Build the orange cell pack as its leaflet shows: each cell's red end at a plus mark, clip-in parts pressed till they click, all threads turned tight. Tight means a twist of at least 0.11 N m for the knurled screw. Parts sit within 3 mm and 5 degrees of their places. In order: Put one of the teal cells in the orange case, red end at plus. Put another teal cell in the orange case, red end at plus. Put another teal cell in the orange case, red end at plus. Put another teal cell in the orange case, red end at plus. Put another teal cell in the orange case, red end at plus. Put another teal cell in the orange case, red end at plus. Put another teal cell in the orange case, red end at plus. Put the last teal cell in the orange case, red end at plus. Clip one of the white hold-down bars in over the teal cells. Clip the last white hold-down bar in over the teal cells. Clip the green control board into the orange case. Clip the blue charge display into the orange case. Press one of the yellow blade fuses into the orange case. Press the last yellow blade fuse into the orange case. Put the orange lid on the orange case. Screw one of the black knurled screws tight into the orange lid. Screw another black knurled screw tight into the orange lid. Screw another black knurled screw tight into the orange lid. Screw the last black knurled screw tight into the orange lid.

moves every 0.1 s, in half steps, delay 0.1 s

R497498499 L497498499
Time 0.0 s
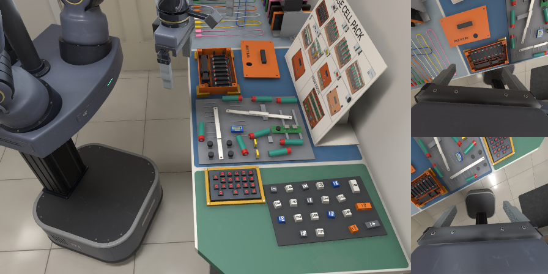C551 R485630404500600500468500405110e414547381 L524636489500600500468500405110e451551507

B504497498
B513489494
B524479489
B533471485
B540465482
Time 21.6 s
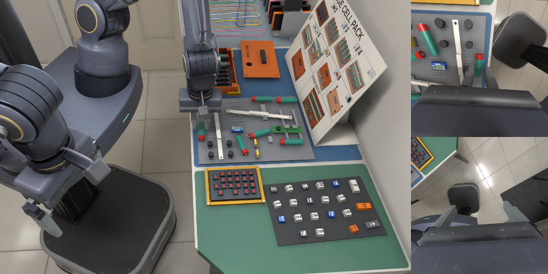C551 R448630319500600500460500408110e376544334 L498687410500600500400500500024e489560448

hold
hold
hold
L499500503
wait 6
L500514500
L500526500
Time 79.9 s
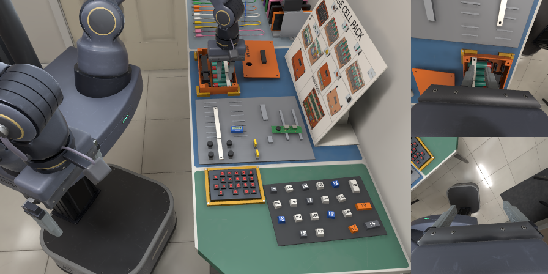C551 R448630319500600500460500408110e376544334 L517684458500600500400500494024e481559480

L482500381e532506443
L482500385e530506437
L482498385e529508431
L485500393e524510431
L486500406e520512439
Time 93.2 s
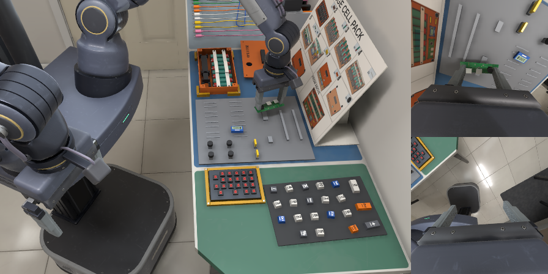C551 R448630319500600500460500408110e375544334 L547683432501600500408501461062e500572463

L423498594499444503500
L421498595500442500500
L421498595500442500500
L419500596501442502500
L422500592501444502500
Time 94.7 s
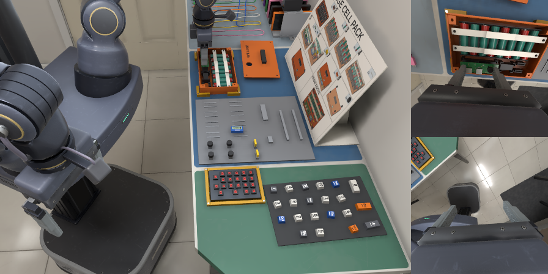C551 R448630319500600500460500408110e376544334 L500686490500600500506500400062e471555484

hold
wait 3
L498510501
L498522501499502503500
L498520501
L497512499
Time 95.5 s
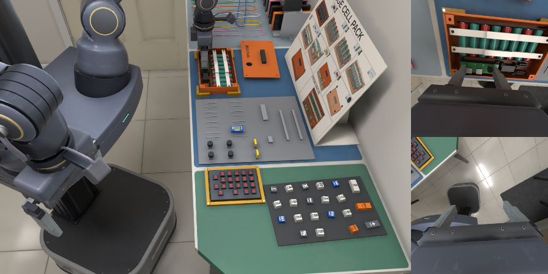C551 R448630319500600500460500408110e376544334 L500689490499600500505500400062e474556484

L497506499
L497504499
hold
hold
L498506501
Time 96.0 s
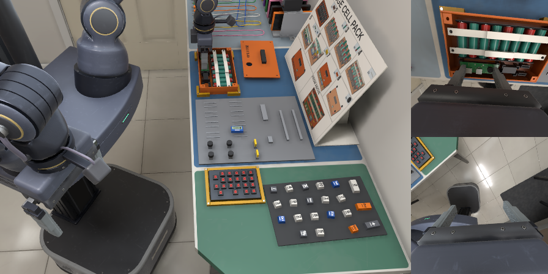C551 R448630319500600500460500408110e376544334 L500690490499600500505500400062e476558485

L498512501
L498516501
L498520501
L498520501
L498518501
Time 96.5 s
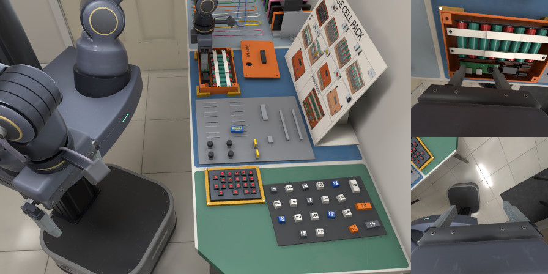C551 R447630319500600500460500408110e376544334 L500691490499600500504500400063e476558485

L498508501
L497500499
hold
L497498499
hold
hold
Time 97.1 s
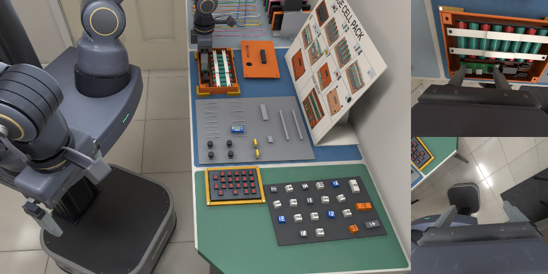C551 R448630319500600500460500408110e376544334 L500691490499600500504500400062e476558485

L497498499500500500510
L497498499500500500506
hold
hold
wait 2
L500490500
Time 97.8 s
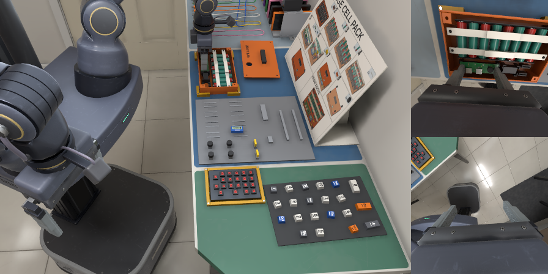C551 R448630319500600500460500408110e376544334 L500691490499600500504500400068e476558485

L500474500
L498470501
hold
hold
hold
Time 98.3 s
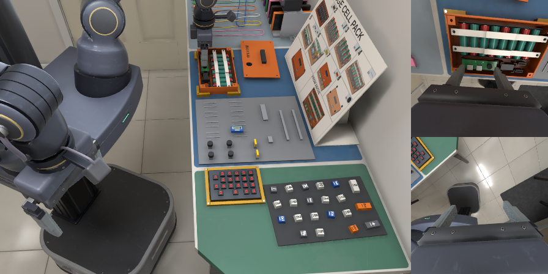C551 R448630319500600500460500408110e376544334 L500686490499600500504500400068e472555484

hold
hold
L507488474499482503475
L516480444498464504500e502490475
L528484408499446506500e519494459
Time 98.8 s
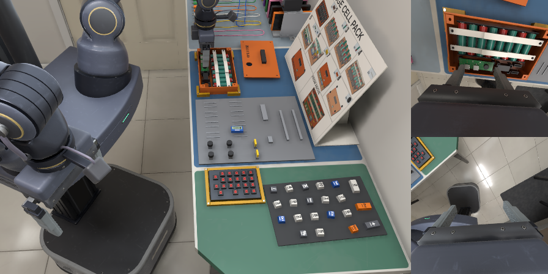C551 R448630319500600500460500408110e376544334 L502685486498600499514500401068e472555483

L536496383497432507500e537502443
L540500368497424507500e543506431
L539500369494424506500e539508432
L541498366493422504500
L540498368492424503500
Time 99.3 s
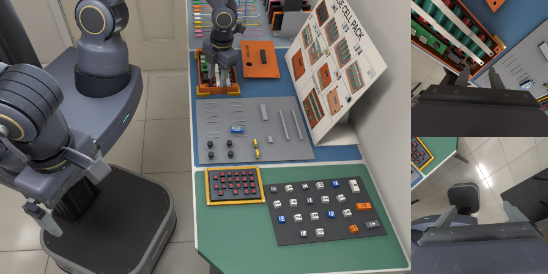C551 R448630319500600500460500408110e376544334 L512684453494600494571500430043e481555467

L542500370492424503500
L543500369491424501500
L539500384493432500500
L534500402493442500500
L519508442494466499500
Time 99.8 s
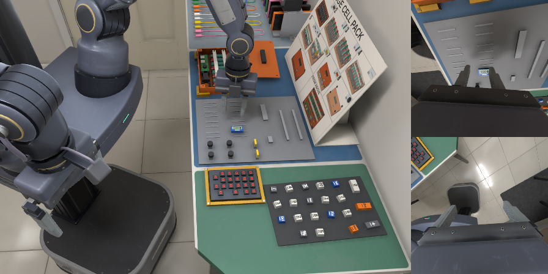C551 R448630319500600500460500408110e375544334 L523684419499599485599499489043e486558444

L506514480
L500510500499498498500
L498504504
hold
hold
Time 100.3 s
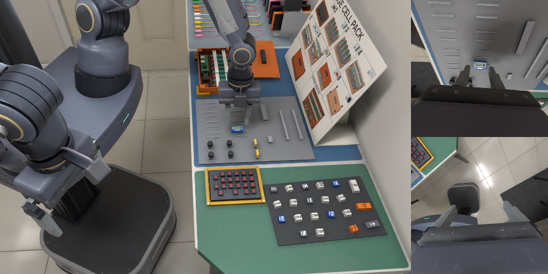C551 R448630319500600500460500408110e375544334 L525687414501599484600499500043e488560439

hold
hold
hold
L501500502
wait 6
L499516498
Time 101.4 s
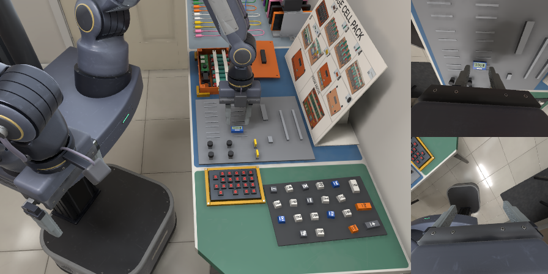C551 R448630319500600500460500408110e375544334 L525687414501599484600498499043e488560439

L499530496
L499530496
L501520497498500501500
L499508498
L498502501
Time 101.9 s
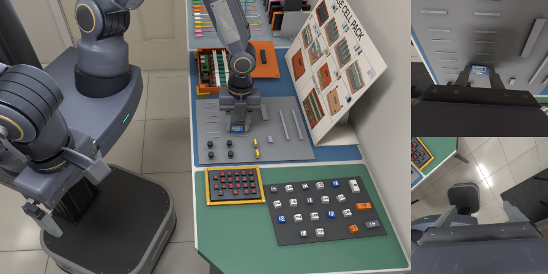C551 R448630319500600500460500408110e375544334 L525693413501599483600499500043e492565438

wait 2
L498498501500500500460
L498498501500500500460
L498498501500500500460
hold
L498500501500500500490
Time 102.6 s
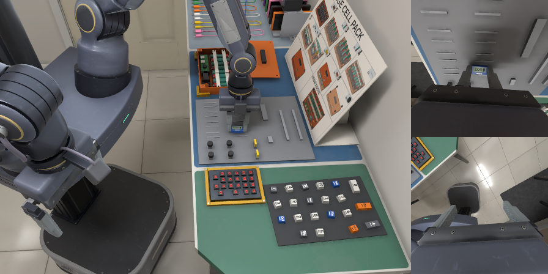C551 R448630319500600500460500408110e375544334 L525693413501599483600499499035e493565438

L500500500500500500490
L498496501500500500490
L499482503
L496466512502504499500
L484456537503530498500
L469456566506558498500
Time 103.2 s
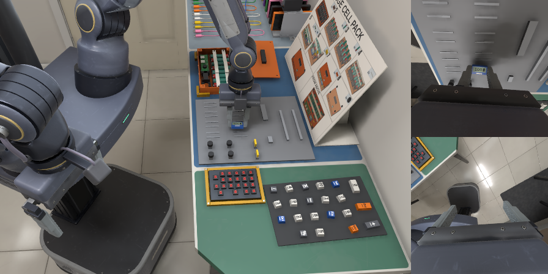C551 R448630319500600500460500408110e375544334 L525689414501599484600499498035e490562438

L458470597509578499500
L451490616511586498500
L450498624509588496500
L450498624508588495500
L450500624508588495500
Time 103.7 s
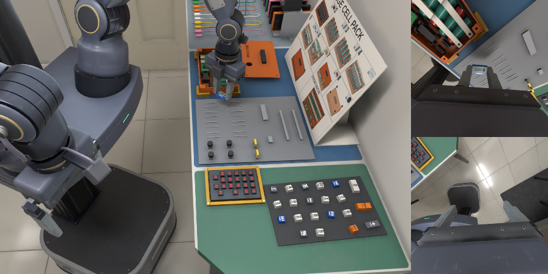C551 R448630319500600500460500408110e375544334 L513683443495600494570499429035e483555456

L452500620507586493500
L458500607505578492500
L465500585503564493500
L478508550502538496500
L492516517
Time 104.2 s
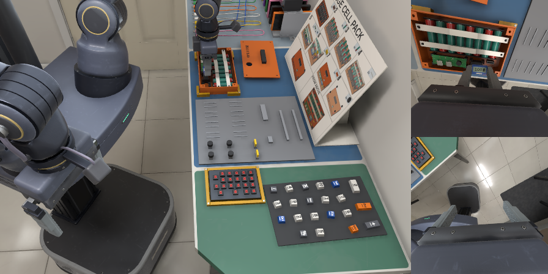C551 R448630319500600500460500408110e376544334 L503683469499600499511500401035e473552475

L498512501500502500500
hold
hold
hold
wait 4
L498510501
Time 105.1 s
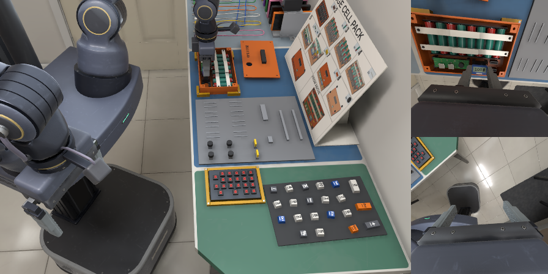C551 R448630319500600500460500408110e376544334 L502686472500600500505500400035e475553476

L498518501502500499500
L498516501
L499510498
L498506501
L498504501
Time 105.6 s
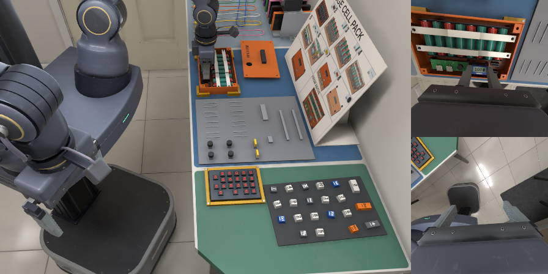C551 R448630319500600500460500408110e376544334 L502689471500600500505500400035e479556475

L498502501
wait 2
L498506501
L498512501
L498516501
L498520501
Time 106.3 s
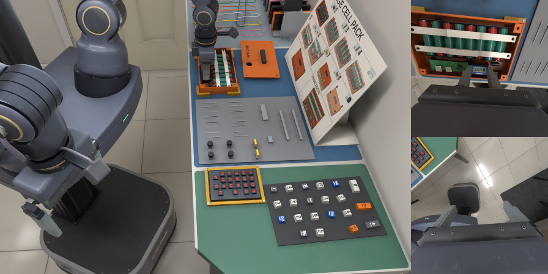C551 R448630319500600500460500408110e376544334 L502690471501600500505500400035e480556475

hold
hold
L498510501
L498502501
L498500501
hold
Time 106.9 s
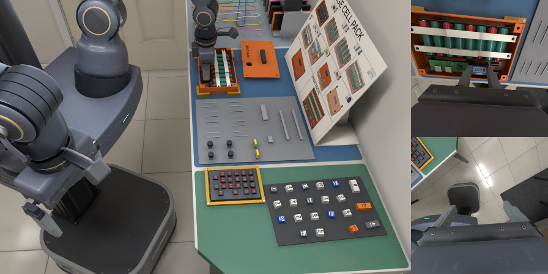C551 R448630319500600500460500408110e376545334 L502690471501600500505500400035e479556474

hold
L498500501500500500510
L498500501500500500505
hold
hold
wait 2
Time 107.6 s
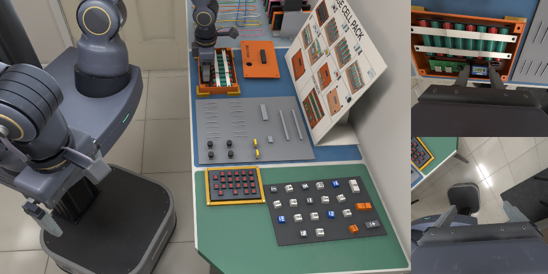C551 R448630319500600500460500408110e376544334 L502690472501600500505500400040e480556474

L498496501
L498482501
L497468499
L497476499
L497490499
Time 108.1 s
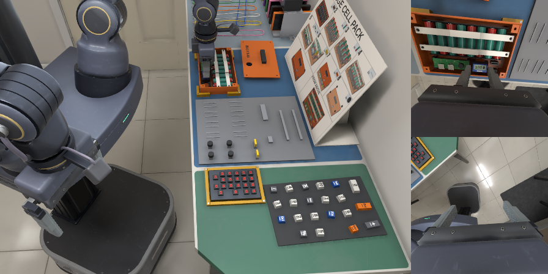C551 R448630319500600500460500408110e376544334 L502686472501600500505500400040e476554475

hold
hold
L508494480500512500473
L521488455500528500500
L534490428500546500500
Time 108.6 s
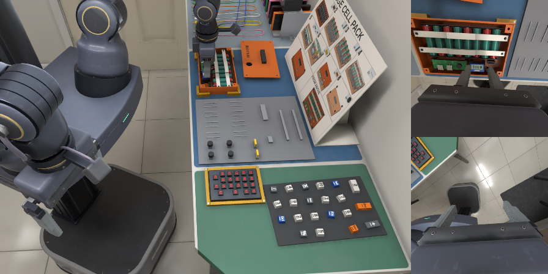C551 R448630319500600500460500408110e376544334 L504685469501600500499500400040e475553474

L544496407500560500500e531512475
L549498396500566500500
L551498392500566500500
L550498393498566501500
L550498391498568501500
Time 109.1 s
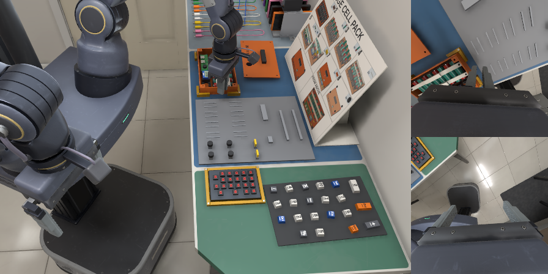C551 R448630319500600500460500408110e376544334 L516684442500600501444501417013e483556466

L548498394499566498500
L549500396499566498500
L551500395500566500500
L550498393500566500500
L545498404499560498500
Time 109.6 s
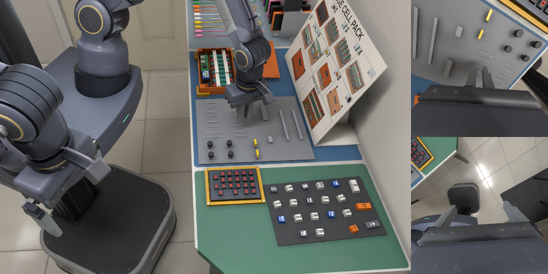C551 R448630319500600500460500408110e375544334 L530684413500600501406500466013e495566455

L536500424499548498500
L520508458499528498500
L506514487
L500512500
hold
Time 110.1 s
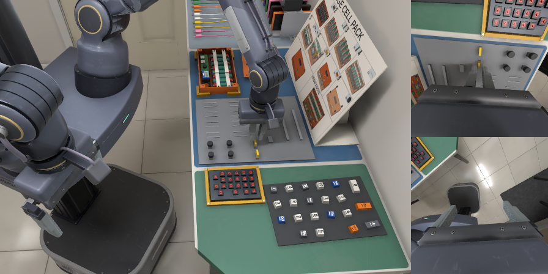C551 R448630319500600500460500408110e375544334 L537686399500600500400500495013e502575447

hold
hold
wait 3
L500508500
L501516502
L501520502
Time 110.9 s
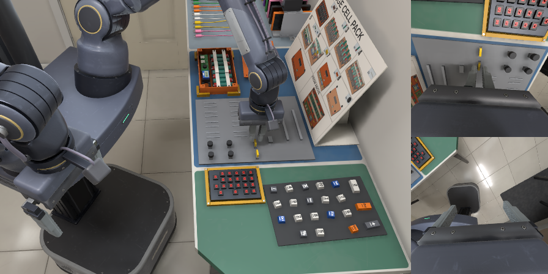C551 R448630319500600500460500408110e375544334 L537687399501600500400501495013e503575446

L498516501
L498508501
L498502501
hold
hold
L498500501498500501487
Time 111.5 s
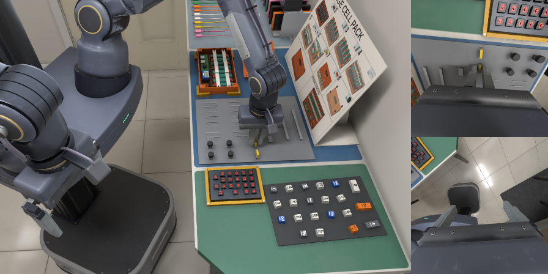C551 R448630319500600500460500408110e375544334 L537690399501600500400501495013e504577446

hold
L498498501500500500500
hold
L498498501
hold
L498490501
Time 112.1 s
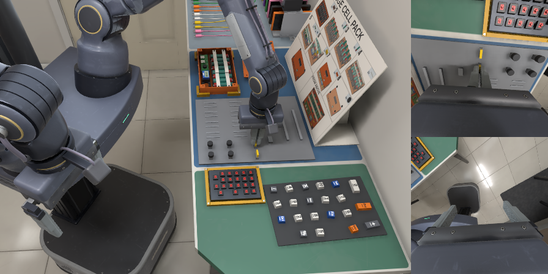C551 R448630319500600500460500408110e375544334 L537690399500600500400500495004e504577446

L498472501
L489460517501500502500
L473458546501500504500
L457470576500500507500
L445484596498500508500
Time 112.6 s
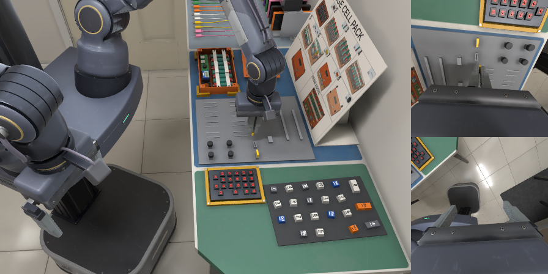C551 R448630319500600500460500408110e375544334 L534683406498600500400498495004e500572451

L439494604499500510500
L438498605501500509500
L437498608501500509500
L439498607501500509500
L439498604501500509500
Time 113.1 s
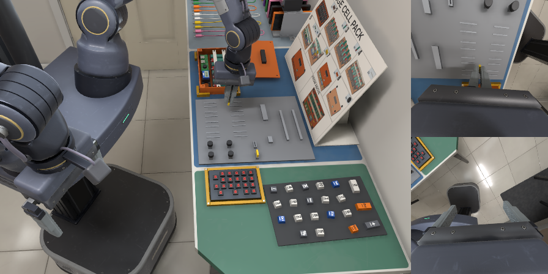C551 R448630319500600500460500408110e375544334 L519681431491600499401491495004e490563469

L437498608499500510500
L442496598498500508500
L448496589500500507500
L461502561
L480514528
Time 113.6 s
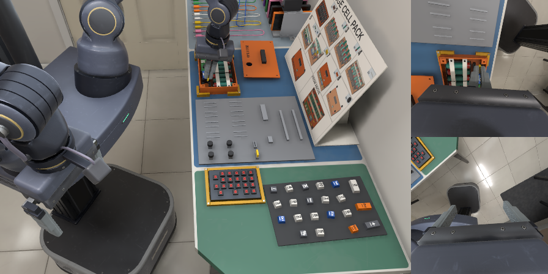C551 R448630319500600500460500408110e376544334 L503681460483599499402483495004e477557482

L493516507
hold
hold
hold
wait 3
L497510499
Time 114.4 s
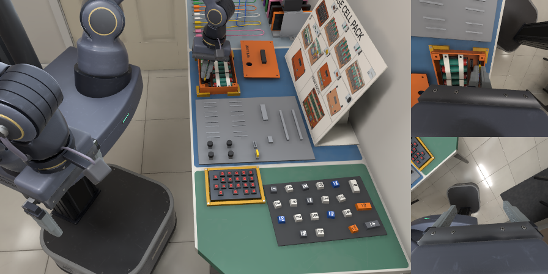C551 R448630319500600500460500408110e376544334 L501683462483599499402483495004e477558483

L496520501
L494518502
L496512501
L497508499
L497506499
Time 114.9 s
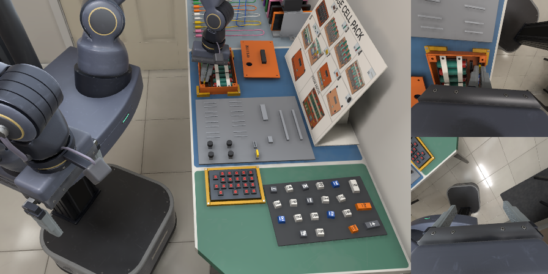C551 R448630319500600500460500408110e376544334 L501687462483599499402483495004e480560483

hold
L498502501
hold
hold
L498506501
L496510501
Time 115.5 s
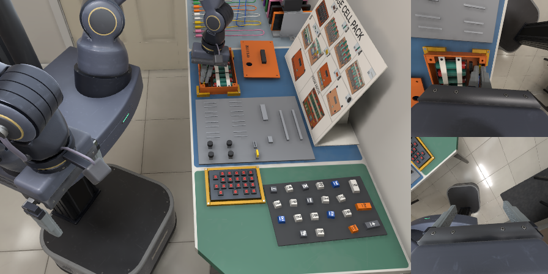C551 R448630319500600500460500408110e376544334 L500688462483599499402483495004e481561483

L496514501
L496516501
L496516501
L496512501
L496506501
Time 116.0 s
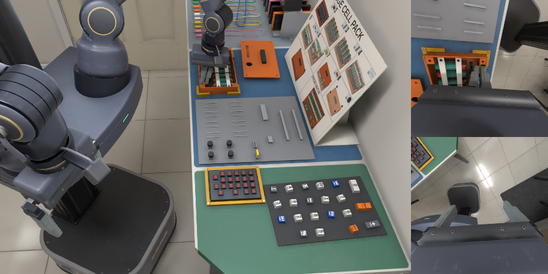C551 R448630319500600500460500408110e376544334 L500689462483599499402483495004e482561483

L497500502
L498498501
hold
hold
L498498501500500500510
L498498501500498500505
